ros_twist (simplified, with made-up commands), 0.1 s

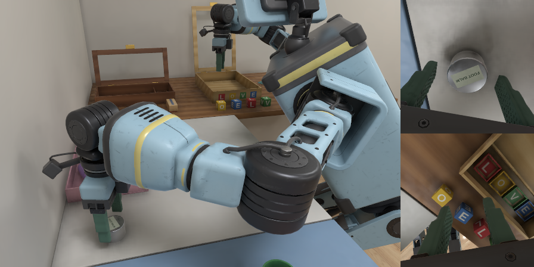R 441 -299 162, 0 0 -100, -2 -100 0, 40. L 479 522 38, 0 0 -100, 26 -97 0, 74. Base. Camera 187 914 452, 24 -87 -44, -96 -27 1

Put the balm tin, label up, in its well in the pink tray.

right_twist: {linear: {x: 0.000, y: 0.000, z: 0.000}, angular: {x: 0.00, y: 0.00, z: 0.00}}
right_gripper: {position: 0.040}
left_twist: {linear: {x: -0.002, y: 0.001, z: -0.007}, angular: {x: 0.00, y: 0.00, z: 0.00}}
left_gripper: {position: 0.074}
cmd_vel: {linear: {x: 0.000, y: 0.000}, angular: {z: 0.00}}
